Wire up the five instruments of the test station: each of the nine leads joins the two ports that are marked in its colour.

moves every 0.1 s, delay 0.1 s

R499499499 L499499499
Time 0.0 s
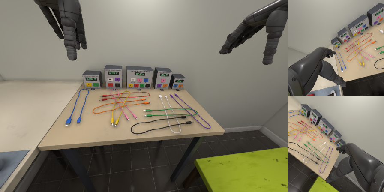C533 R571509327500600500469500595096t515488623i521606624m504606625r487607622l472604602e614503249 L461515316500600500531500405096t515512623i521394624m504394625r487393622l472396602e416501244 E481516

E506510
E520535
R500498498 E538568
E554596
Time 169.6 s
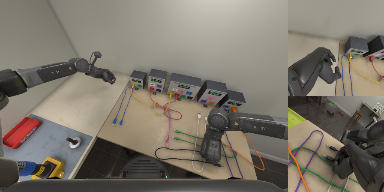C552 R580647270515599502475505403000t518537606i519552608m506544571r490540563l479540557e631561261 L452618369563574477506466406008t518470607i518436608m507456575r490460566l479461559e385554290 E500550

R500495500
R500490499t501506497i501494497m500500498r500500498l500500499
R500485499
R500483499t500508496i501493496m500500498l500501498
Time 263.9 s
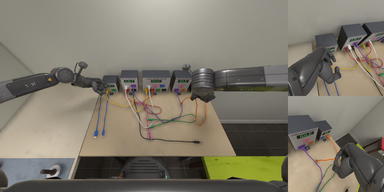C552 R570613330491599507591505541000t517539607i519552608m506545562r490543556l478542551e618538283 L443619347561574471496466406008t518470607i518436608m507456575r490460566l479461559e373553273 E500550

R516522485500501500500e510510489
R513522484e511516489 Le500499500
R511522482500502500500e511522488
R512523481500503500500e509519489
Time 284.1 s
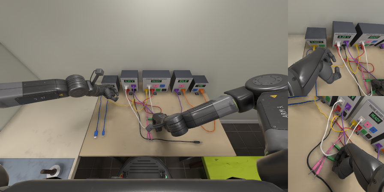C552 R516647305490598485476512596000t518538606i519553608m506544571r490540563l478539557e598564301 L463618337565574484516466407008t518470607i518436608m507456575r490460566l479461559e375551277 E500550

R502499500
R505499501t501508496i501492495m500500498r500501498l500500498
R510499502
R514499503t501510495i500491494r500500498
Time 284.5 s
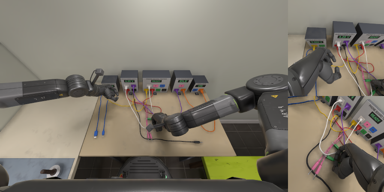C552 R517647305490598485475512596000t517538607i519553609m506544568r490542561l478540555e600563300 L463618337565574484516466407008t518470607i518436608m507456575r490460566l479461559e375551277 E500550

R516497503e520502485
R516494503t501511494i501490493m500500498l500501499e521501484
R511489502
R505484501t503512492i500489493r500501499
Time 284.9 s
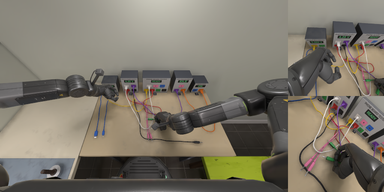C552 R522646307490598485476513596000t516538607i522552608m506544567r490541559l478540554e606563296 L463619337565574484516466407008t518470607i518436608m507456575r490460566l479461559e375551277 E500550

R501484499
R500487499t503514492i501488492m500501499r500501498l501500499
R500492499
hold
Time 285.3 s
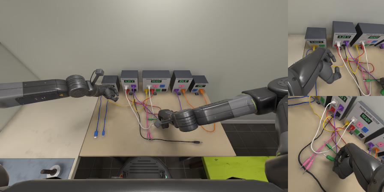C552 R523640307490598485476512596000t516538607i519552608m506545565r490542558l479541553e608559295 L463619337565574484516466407008t518470607i518436608m507456575r490460566l479461559e375551277 E500550

Rt504515491i503486491m500500498r499500499l500501499
hold
Rt503514491i502487491r500501499l500501499
R500499501500502500500t503511494i502491494r500501499l500500499
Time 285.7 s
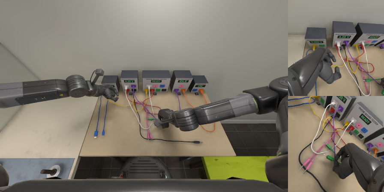C552 R523639307490598485476512596000t516538607i519552608m506545563r490542557l478542552e608559295 L463619337565574484516466407008t518470607i518436608m507456575r490460566l479461559e375551277 E500550

R500497502500505500500t502508496i501493496
R501495505501510499500
R501494507501515499500
R501493509501518499500
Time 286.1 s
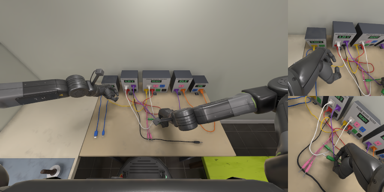C552 R523638309489598486486512598000t516538607i519552609m506545563r490543556l478542551e606560296 L463619337565574484516466407008t518470607i518436608m507456575r490460566l479461559e375551277 E500550

R501492510501519499500
R501492511501520499500
R501492510500520499500
R501492510500519498500e484499511
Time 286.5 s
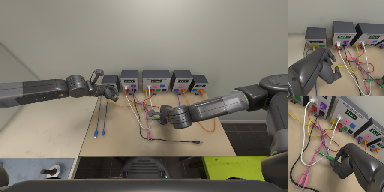C552 R523636313487599490510511599000t516538607i519552609m506545563r490543556l478542551e603561299 L463619337565574484516466407008t518470607i518436608m507456575r490460566l479461559e375551277 E500550

R501493510501519498500
R501493510501519498500
R501494510500520498500
R500495510500519499500
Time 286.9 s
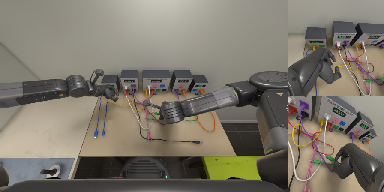C552 R524633318487599495541510591000t516538607i519552609m506545563r490543556l478542551e595562304 L463619337565574484516466407008t518470607i518436608m507456575r490460566l479461559e375551277 E500550

R501496510500519499500
R501496510500519498500
R501496510500520498500
R501497510500519499500e483494508
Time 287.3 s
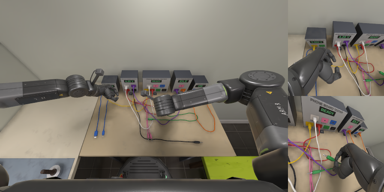C552 R524631323488599498565509576000t516538607i519552609m506545563r490543556l478542551e588564306 L463619337565574484516466407008t518470607i518436608m507456575r490460566l479461559e375551277 E500550

R501497510500519499500e483485509
R501497510499519499500e479478510
R501498510499520499500e480479509
R501498511499520499500e482485507
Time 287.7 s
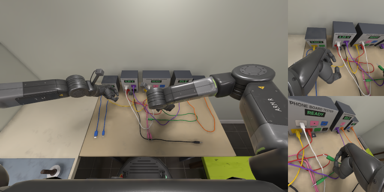C552 R524631327489599500582508557000t516538607i519552609m506545563r490543556l478542551e583559309 L463619337565574484516466407008t518470607i518436608m507456575r490460566l479461559e375551277 E500550

R501498511499519499500e481487506
R502500510499519498500e483492505
R501500510499519499500e484495504
R501500510499519499500e486494503
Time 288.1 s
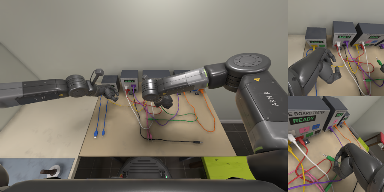C552 R524630332492600502596507528000t516538607i519552609m506545563r490543556l478542551e574552312 L463619337565574484516466407008t518470607i518436608m507456575r490460566l479461559e375551277 E500550

R501500510499519499500e486497503
R501500509499518499500
R501500508499516500500
R501499506500511500500
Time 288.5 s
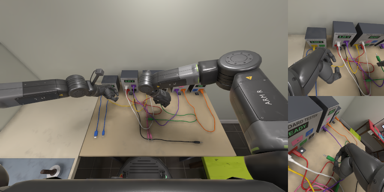C552 R525631337494600502600506501000t516538607i519552609m506545563r490543556l478542551e569552313 L463619337565574484516466407008t518470607i518436608m507456575r490460566l479461559e375551277 E500550

R501500503500507500500
R501500501
R501499500500501500500
hold
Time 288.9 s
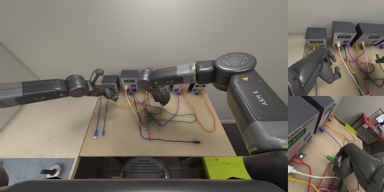C552 R525631338494600502600506492000t516538607i519552609m506545563r490543556l478542551e569553313 L463618337565574484516466407008t518470607i518436608m507456575r490460566l479461559e375551276 E500550

hold
R501503504499501500500
R501508510497502500500
R501513517495503500500
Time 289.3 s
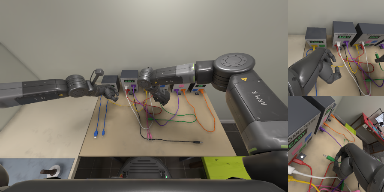C552 R525633341495600500599505490000t516538607i519552609m506545563r490543556l478542551e567555313 L463618337565574484516466407008t518470607i518436608m507456575r490460566l479461559e375551277 E500550

R502516522494503500500
R501517524494503500500
R501515523495503500500t503510494i502492494
R501509516497502500500t503511494i502490494
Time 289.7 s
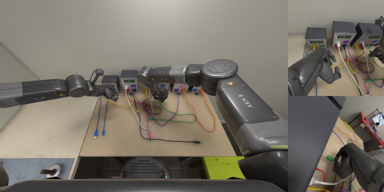C552 R525639349495600492599504486000t516538607i519552609m506545563r490543556l478542551e561559314 L463619337565574484516466407008t518470607i518436608m507456575r490460566l479461559e375551276 E500550

R502503510t503513493i502489493
R502500505t503513492i502489492
hold
Ri502488492
